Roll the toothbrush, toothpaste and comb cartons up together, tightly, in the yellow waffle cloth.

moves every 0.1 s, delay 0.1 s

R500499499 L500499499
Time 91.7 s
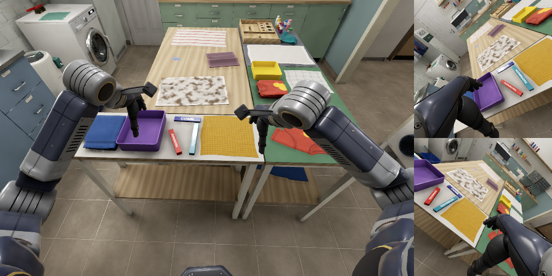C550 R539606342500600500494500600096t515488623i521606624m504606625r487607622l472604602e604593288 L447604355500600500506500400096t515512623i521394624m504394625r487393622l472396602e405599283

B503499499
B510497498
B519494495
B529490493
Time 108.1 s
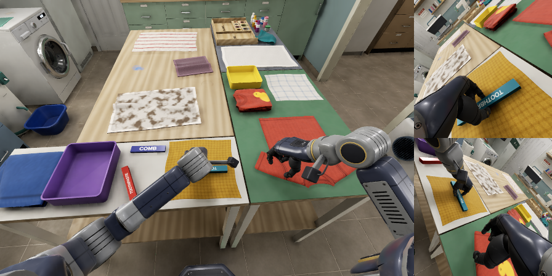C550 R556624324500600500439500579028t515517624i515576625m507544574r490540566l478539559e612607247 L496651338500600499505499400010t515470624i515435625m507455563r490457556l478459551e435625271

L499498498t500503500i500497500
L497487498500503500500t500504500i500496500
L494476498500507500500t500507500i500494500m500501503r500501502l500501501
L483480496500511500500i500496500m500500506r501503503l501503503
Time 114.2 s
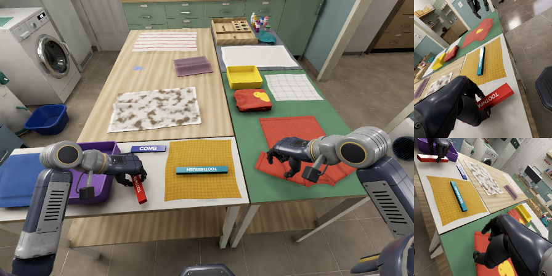C550 R556624324500600500439500579028t515517624i515576625m507544574r490540566l478539559e612606247 L442643321500600500412500452009t515471624i515437625m507456567r490460559l479460554e411624243

hold
Lm500499498r499499498l500499498
L502499500499499500500
L513499506497493502500
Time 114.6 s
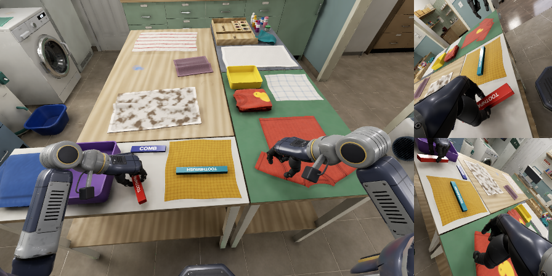C550 R556624324500600500439500579028t515517624i515576625m507544574r490540566l478539559e612606247 L442643321500600500412500452009t515471624i516437625m507456564r490459557l478459552e411624243

L524500511495486503500m500499499r500498499l500499499
R500500499 L529500513495484503500
L530499514495484503500
L529499514494483504500
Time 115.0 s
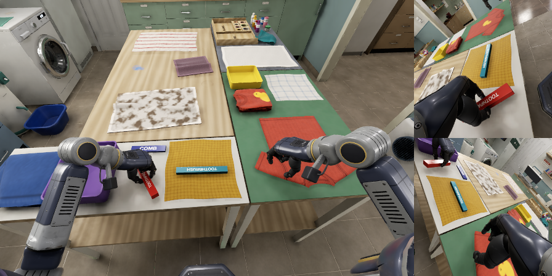C550 R556624324500600500439500579028t515517624i515576625m507544574r490540566l478539559e612607247 L451643325497600493421494439010t515471624i516437625m507455563r490457556l478458551e412624249

L529500514494483504500
L529500513494483503500
L529500513494483503500e506490532
L528500514495483503500e508488534
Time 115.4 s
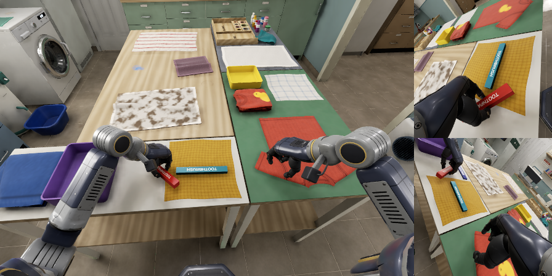C550 R556624324500600500439500579028t515517624i515576625m507544574r490540566l478539559e612607247 L464643332494598482440483422010t515471624i516437625m507454563r490457556l478458551e414622262

L528500514495483503500
L529500513494484503500
L529500513494484503500
L528499514494483503500
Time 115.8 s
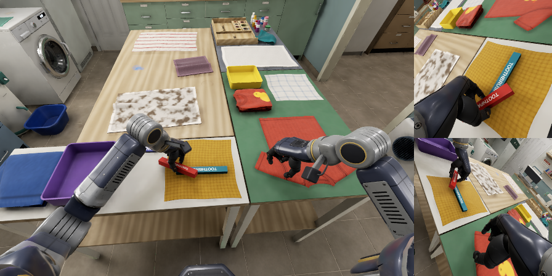C550 R556624324500600500439500579028t515517624i515576625m507544574r490540566l478539559e612607247 L476643338495596472462472412010t515471624i516437625m507454563r490457556l478458551e419616277

L528499513494483504500
L528500513495483504500
L526501512495484503500
L520504509495487502500
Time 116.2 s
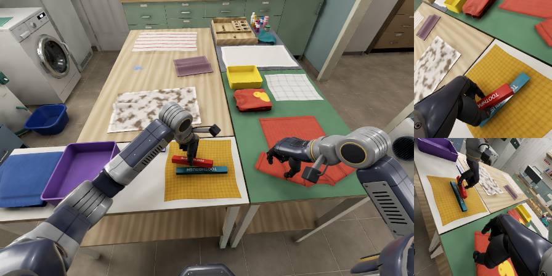C550 R556624324500600500439500579028t515517624i515576625m507544574r490540566l478539559e612607247 L489643344498593462487462408010t515471624i516437625m507454563r490457556l478458551e430610290

L513508506497490502500
L505513503498493501500t502489498
L500515500499496501500
L499509499
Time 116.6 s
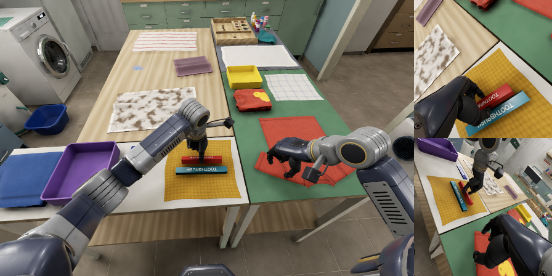C550 R556624324500600500439500579028t515517624i515576625m507544574r490540566l478539559e611607247 L496647347502590457503457410010t515471624i516437625m507454563r490457556l478458551e438607294

hold
L499500499
hold
L499499499
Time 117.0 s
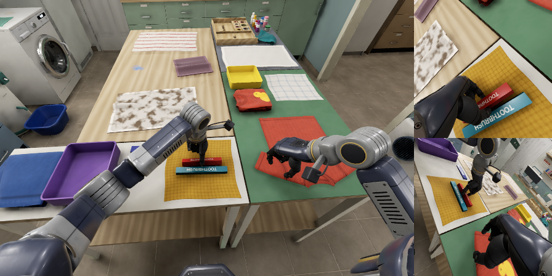C550 R556624324500600500439500579028t515517624i515576625m507544574r490540566l478539559e612607247 L496649347502590456505456410010t516470624i516437625m507454563r490457556l478458551e439608294

hold
L499498499
L498498499
hold
hold
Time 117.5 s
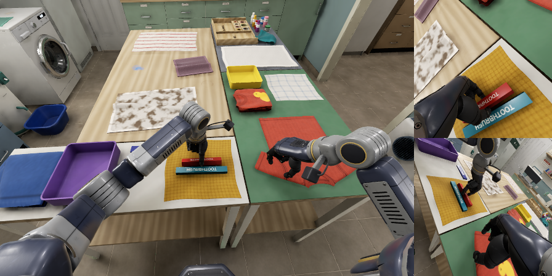C550 R556624324500600500439500579028t515517624i515576625m507544574r490540566l478539559e612607247 L495649347502590456505456410010t516470624i516437625m507454563r490457556l478458551e438608294

hold
L499500499t501495499i501506499
Lt499500500i500501500
Lt500502500i500499500
L499496498501499500500t500503500i500497500
L500488497507499500500t500503500i500496500e493500499
L499481497513500500500t500508500i500492500m500501503r500501502l500501501
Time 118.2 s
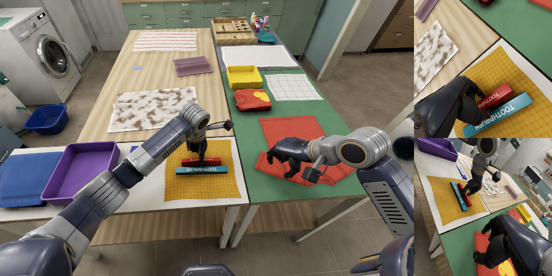C550 R556624324500600500439500579028t515517624i515576625m507544574r490540566l478539559e612607247 L495649347502590457505457410014t516473625i516434625m507454563r490457556l478458551e438608294

L496480497515501501500t500509500i500491500m500501506r500504503l501503503
L492482498515500501500r500501505l500502504
L478490503511500500500m499500506r500501504l501502506
L464497509507501500500m499501505r500500507
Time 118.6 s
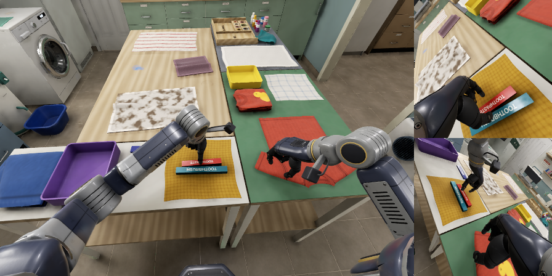C550 R556624324500600500439500579028t515517624i515576625m507544574r490540566l478539559e612607247 L494641347501597477506477403026t516481625i516425626m507456568r490460559l478460553e433610291

L456501512505501500500m500501505l501500504e474505483
L455502512505501500500e475504482
L455502511505501500500t499500500l500500502e478505481
L456501511505500500500r500500501e480505481
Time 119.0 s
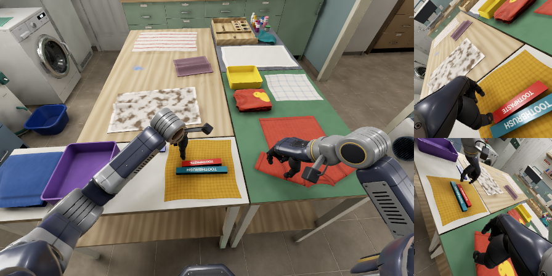C550 R556624324500600500439500579028t515517624i515576625m507544574r490540566l478539559e612607247 L477641352501599486504486401027t516483625i516424626m506457574r490460565l479461558e423613283

L456502511505500500500
L456502512505501500500
L456502512505501501500
L459504510505500501500
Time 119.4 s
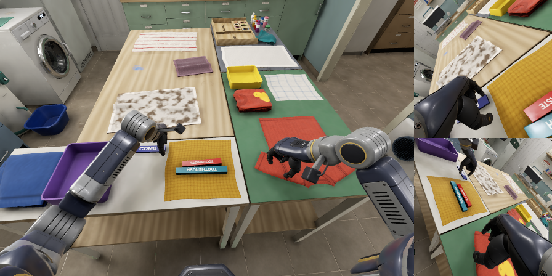C550 R556624324500600500439500579028t515517624i515576625m507544574r490540566l478539559e612607247 L457642358501600494503494400028t515483625i516424626m507457574r490460566l478461560e415616274

L465506508505500500500
L471507507505500500500e492502488
L483504504
hold
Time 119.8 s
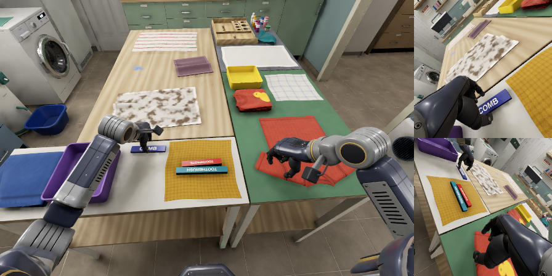C550 R556624324500600500439500579028t515517624i515576625m507544574r490540566l478539559e612607247 L442645363500600501503501400027t515483625i516424626m507457574r490460566l478461560e411617268

hold
hold
hold
hold
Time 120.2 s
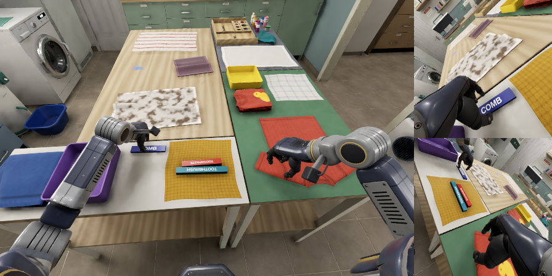C550 R556624324500600500439500579028t515517624i515576625m507544574r490540566l478539559e612607247 L440645363500600501503502400027t515483625i516424626m507457574r490460566l478461560e410617267

L501501499
hold
hold
hold
L500502498
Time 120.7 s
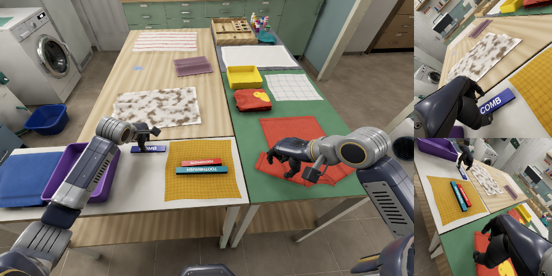C550 R556624324500600500439500579028t515517624i515576625m507544574r490540566l478539559e612607247 L441645363500600501503501400027t515483625i516424626m507457574r490460566l478461560e410617267

L500505498
L500509499
L500511499
L500513499
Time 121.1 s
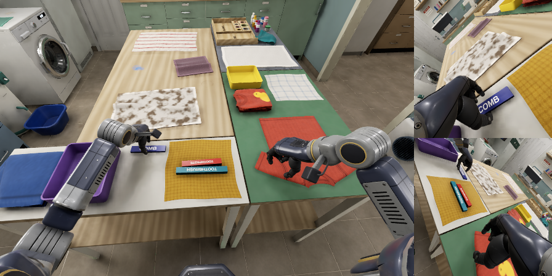C550 R556624324500600500439500579028t515517624i515576625m507544574r490540566l478539559e612607247 L441648363500600501503501400027t515483625i516424626m507457574r490460566l478461560e411618266

L499512499
L500507499
hold
hold
